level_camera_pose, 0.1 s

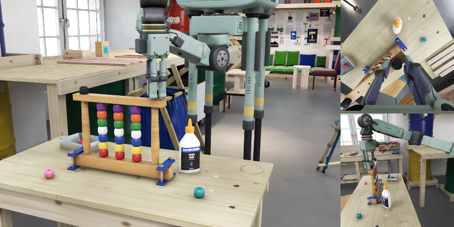R -43 161 971, 0 100 0, 45 0 -89, 34. Camera 414, 0 23 97, 100 0 0
R489540493500600500545500411034

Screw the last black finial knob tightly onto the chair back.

R489540493500600500585500447034
